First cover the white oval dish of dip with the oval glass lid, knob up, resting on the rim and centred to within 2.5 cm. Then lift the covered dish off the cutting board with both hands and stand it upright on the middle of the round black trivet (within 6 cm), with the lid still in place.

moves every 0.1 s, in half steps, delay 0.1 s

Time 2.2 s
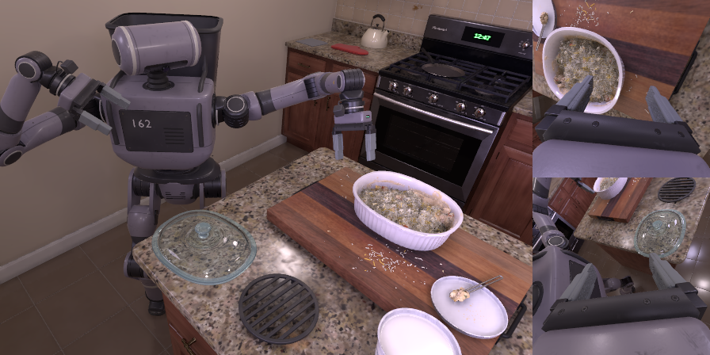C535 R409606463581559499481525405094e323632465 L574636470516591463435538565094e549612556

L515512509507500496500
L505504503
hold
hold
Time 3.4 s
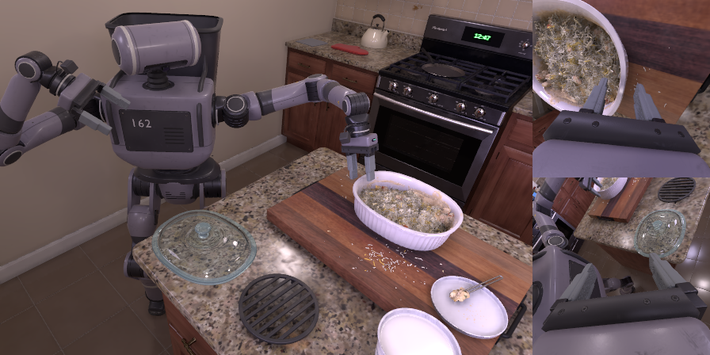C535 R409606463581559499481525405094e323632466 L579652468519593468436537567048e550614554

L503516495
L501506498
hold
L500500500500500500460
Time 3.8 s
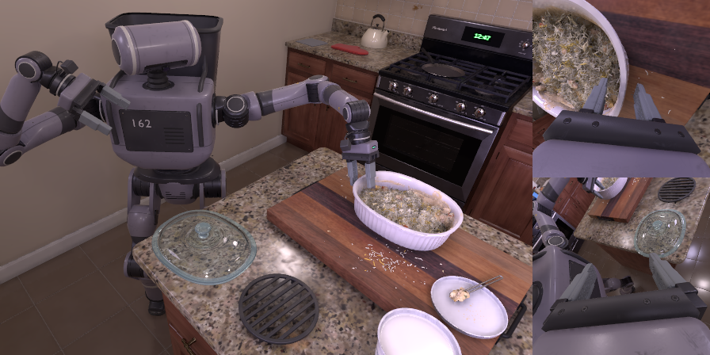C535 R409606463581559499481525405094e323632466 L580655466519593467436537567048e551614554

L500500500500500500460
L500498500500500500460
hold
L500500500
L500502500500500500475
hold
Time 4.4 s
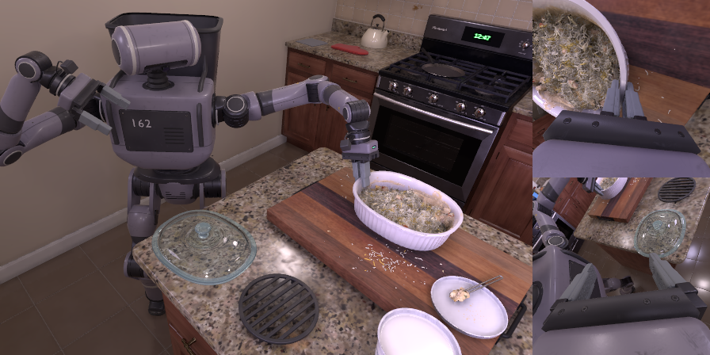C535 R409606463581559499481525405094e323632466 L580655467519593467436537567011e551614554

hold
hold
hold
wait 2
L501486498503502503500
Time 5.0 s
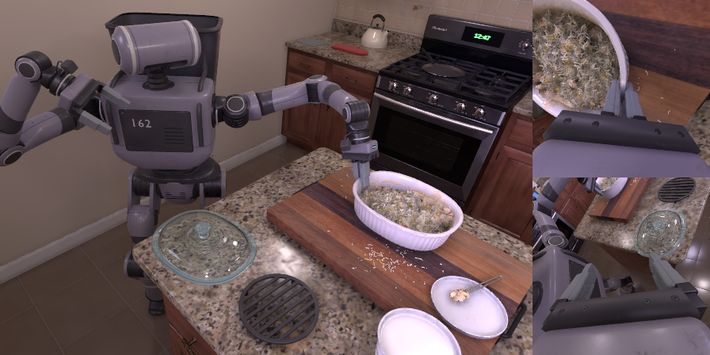C535 R409606463581559499481525405094e323632466 L580655467520592467435537566011e551614554

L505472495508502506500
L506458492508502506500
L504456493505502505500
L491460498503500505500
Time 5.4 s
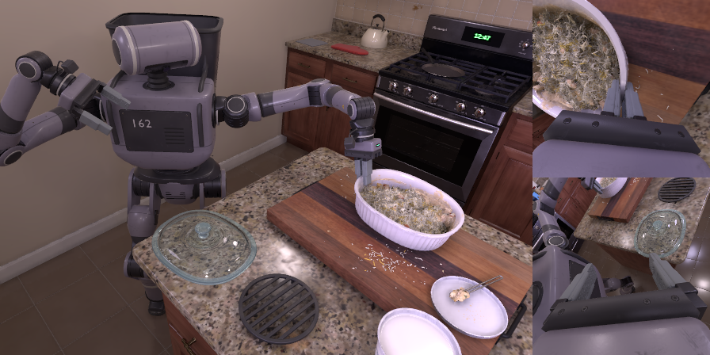C535 R410606463581559499480525405094e323632465 L580651466515595473433530568011e553617547

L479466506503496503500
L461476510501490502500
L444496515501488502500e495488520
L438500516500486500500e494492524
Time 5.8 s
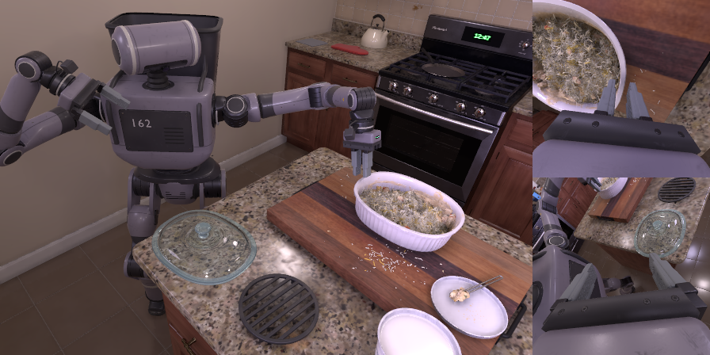C535 R409606463581559499481525405094e323632466 L574646467514596475430527566000e552616549

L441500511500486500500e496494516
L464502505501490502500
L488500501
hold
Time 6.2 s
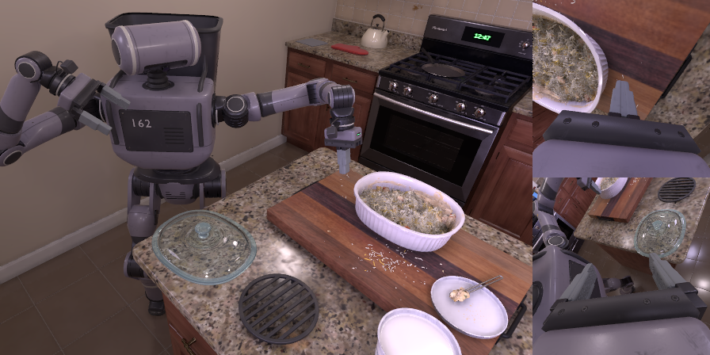C535 R409606463581559499481525405094e323632466 L564646469516596476424527560000e552615551

hold
L523498500497506495540
L546496501494512491540
L558494501491516490540
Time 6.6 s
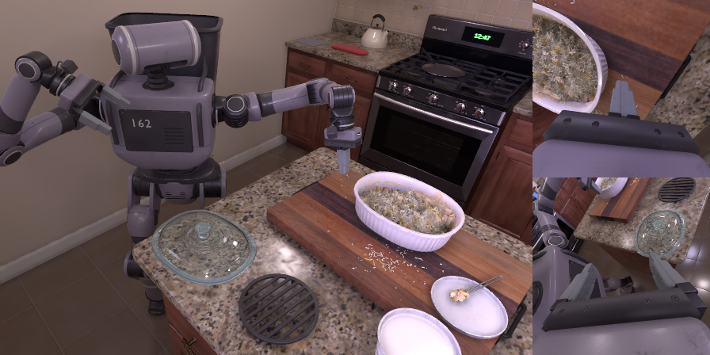C535 R409606463581559499481525405094e323632466 L568645469517595475427530561000e551614552

L556498500491516490540
L542510495492512494540
L527522491495506497533
L515530488
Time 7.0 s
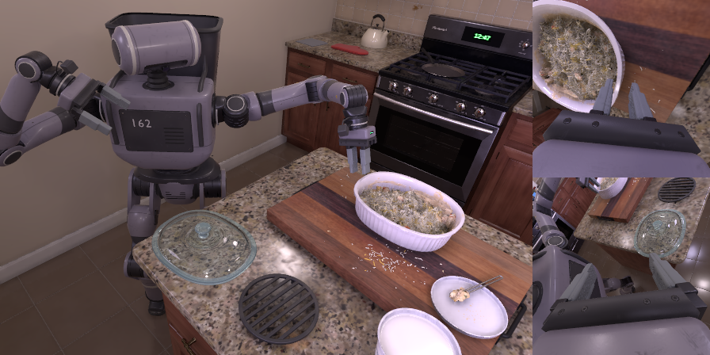C535 R409606463581559499481525405094e323632466 L578647469519593467435537567048e551614554

L509534487499502498500
L507534488
L507530488500500500500
L504518493
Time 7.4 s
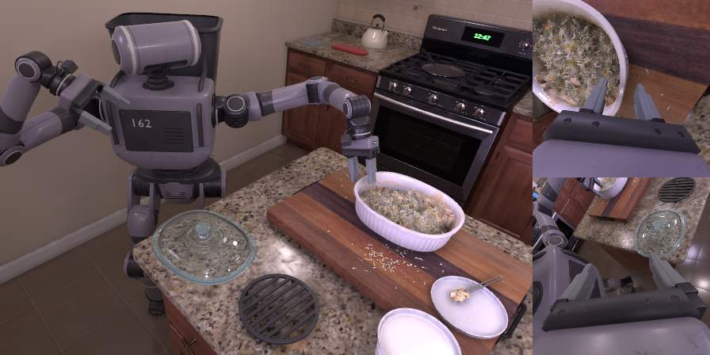C535 R409606463581559499481525405094e323632466 L580654466519592467436537567048e551615553

hold
hold
L500500500500500500460
L500500500500500500460
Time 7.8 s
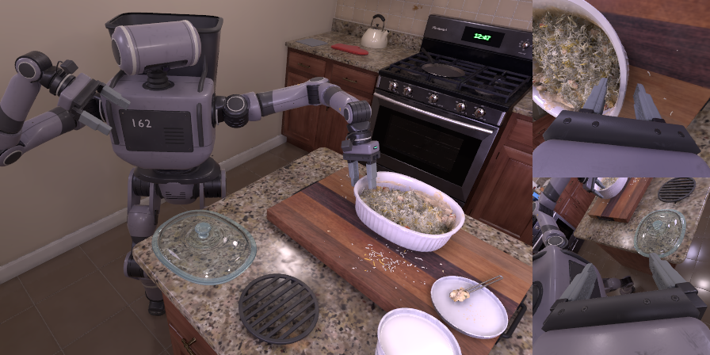C535 R409606463581559499481525405094e323632466 L580655466519592467436537567048e551615553

L500500500500500500460
L500500500500500500460
hold
hold
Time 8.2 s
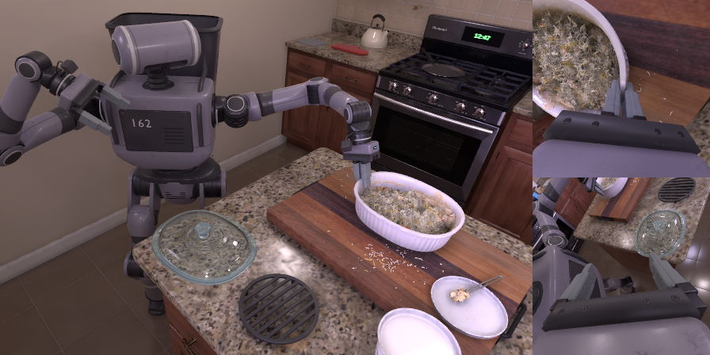C535 R409606463581559499481525405094e323632466 L580655466519592467435537566011e551615553

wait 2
L501492498502502501500
L503484497505502503500
L503478495505502503500
L502472493502502501500
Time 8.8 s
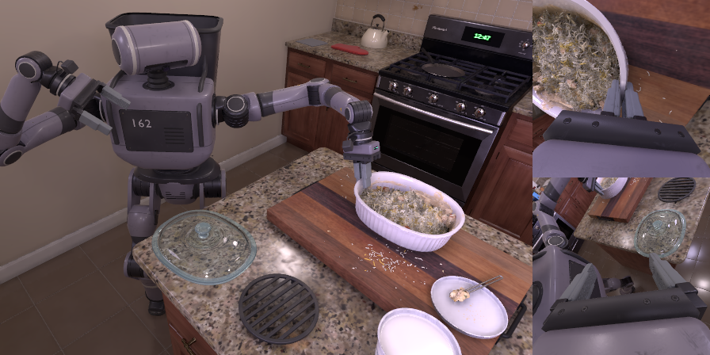C535 R410606463581559499481525405094e323632466 L581654466518594469434534567011e552616550

L502472493502502501500
L503470495503502503500
L503470495501502504500
L503470495501502504500
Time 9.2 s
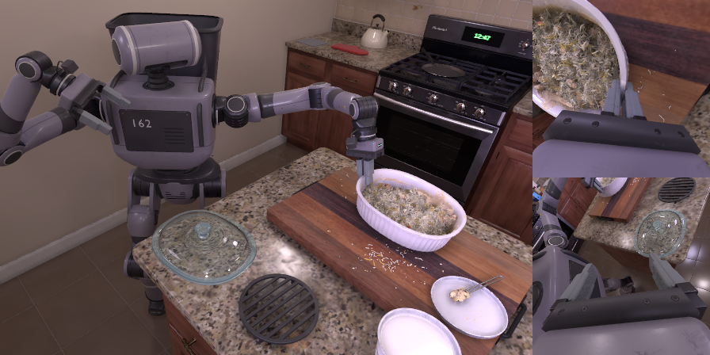C535 R410606463581559499481525405094e323632465 L581651465515595473433530568011e553618546

L503470495501502504500
L501472496503502503500
L499478498
hold
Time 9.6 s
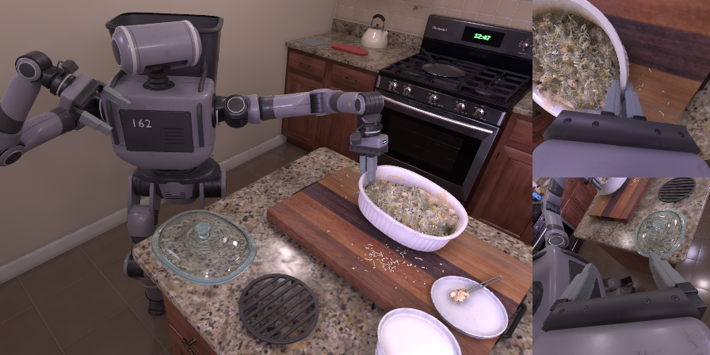C535 R410606463581559499481525405094e323632465 L582647464512596476433526569011e554622541

hold
L485488506498500501500
L472490511498496501500
L461488518498494501500
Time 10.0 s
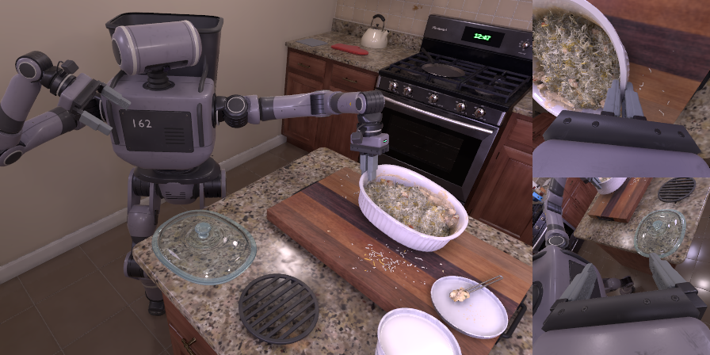C535 R410606463581559499480525405094e323632466 L581648464512596475432526569011e554620543

L454484520500494500500
L445478520500490500500
L439480518500488500500e495494522
L436482517501486502500
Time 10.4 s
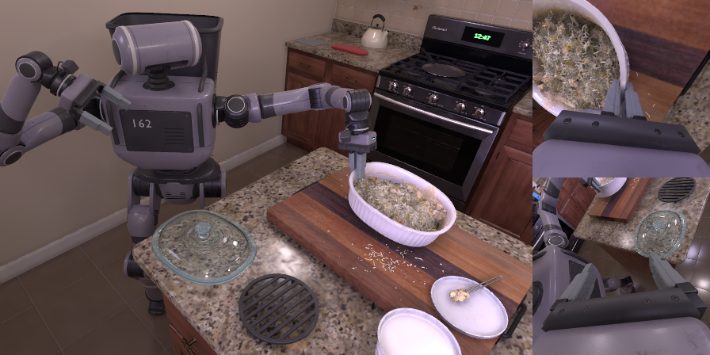C535 R410606463581559499481525405094e323632465 L571647467515596476428527563011e552617549

L433486511501486502500
L433488505500484500500
L432490501500484500500
L434490499501484502500
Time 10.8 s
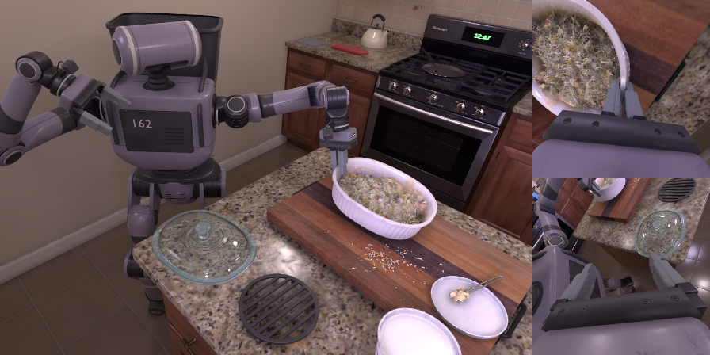C535 R410606463581559499481525405094e323632465 L558646468518596478420527554011e552617548

L434490494499484502500
L437490488498482501500
L439490487498484501500
L454490489499488502500
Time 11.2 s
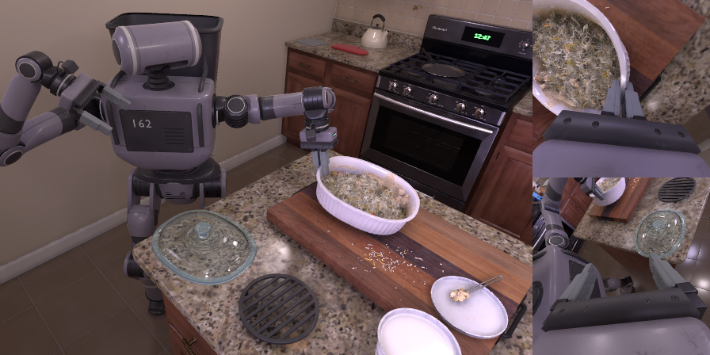C535 R410606463581559499480525405094e323632466 L547646466521596480414527543011e554621541

L471488493499494502500
L481490497501496502500e500518475
L481490497
L479490497500498500500
